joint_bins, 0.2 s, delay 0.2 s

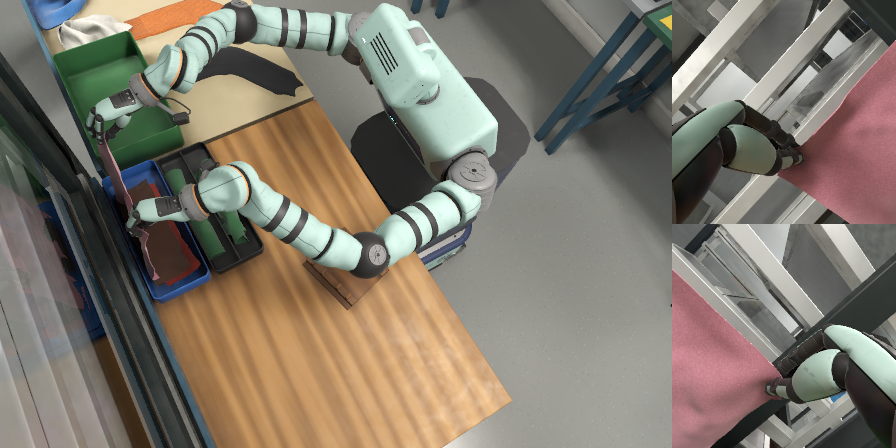R joints 114 54 -54 74 64 -77 70, 798 -168 1056, 54 0 -84, 84 -1 54, 0, tips 13 33 105, 18 42 105, 4 42 105. L joints 114 37 -46 64 56 -72 61, 807 47 1060, 57 -10 -82, -80 15 -58, 0, tips 17 -37 104, 20 -44 106, 4 -38 104. Torso joints 72. Base. Camera 741 506 1938, -27 -31 -91, -87 49 8

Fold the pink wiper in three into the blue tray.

129 128 128 127 128 128 127 0 128 128 128 128 128 128 128 128 128 129 127 128 126 129 128 127 0 128 128 128 128 128 128 128 128 128 128 128 128 128
